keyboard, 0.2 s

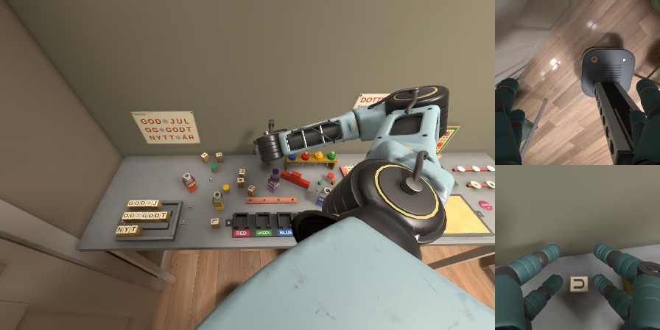R 79 517 516, 8 71 70, 99 0 -12, 32, tips 19 -24 131, 19 24 131, -19 24 131, -19 -24 131. L -345 301 -100, 0 100 0, 70 0 71, 112, tips 19 66 131, 19 -66 131, -19 -66 131, -19 66 131. Base. Head -46 50. Camera 598, 0 77 64, 100 0 0

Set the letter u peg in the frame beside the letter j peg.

R> d1 f3 x1
